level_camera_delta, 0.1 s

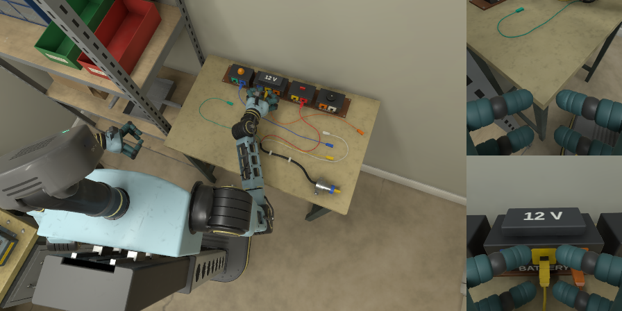R 11 933 558, 37 35 86, 92 0 -40, 18, tips 19 -17 109, 19 17 109, -19 15 109, -19 -15 109. L -450 891 365, 78 57 24, 30 0 -95, 17, tips 19 17 109, 19 -17 109, -19 -17 109, -19 17 109. Base. Camera 983, -12 94 31, 99 13 0

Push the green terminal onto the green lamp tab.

R496491491490497503503t500499500i500502501m500502500r500498500 L500500500500500500501t500500500i500500500m500500500r500500500
